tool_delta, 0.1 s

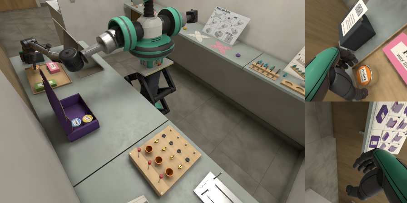R -107 667 1454, -62 59 52, -54 16 -83, 44, tips 15 17 124, 21 76 125, 4 76 126, -13 77 121, -28 79 109. L -753 693 910, -17 97 -17, 66 -1 -75, 65, tips 15 -7 124, 21 -87 126, 4 -87 126, -13 -86 121, -28 -88 109. Base. Camera 1574, 8 73 68, 99 -11 0

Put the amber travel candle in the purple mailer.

R500500500500500500501t500499500i500499500m500500500r500500500l500500500 L505500522500500500480t500489500i500511500m500512500r500512500l500512500 B500500500
